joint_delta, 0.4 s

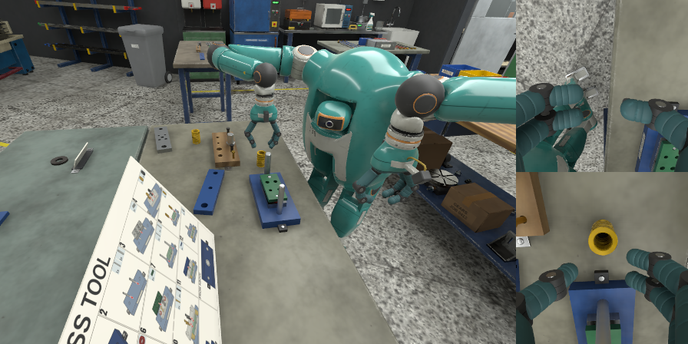R joints 89 60 -67 134 93 -89 -61, 314 -126 101, 0 0 -100, -90 44 0, 44, tips 0 -31 145, 12 30 147, -12 29 146. L joints 96 100 -73 126 -72 87 22, 347 330 176, 0 -1 -100, 89 -45 0, 30, tips 0 24 130, 12 -23 131, -12 -23 131. Torso joints 470. Base. Camera 834 517 553, -51 -65 -57, -80 60 3

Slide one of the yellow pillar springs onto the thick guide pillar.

R483510491514481505499499t500500500i500500499m500500500 L499499499500499500500500t500500500i500500500m500499500 B500500500
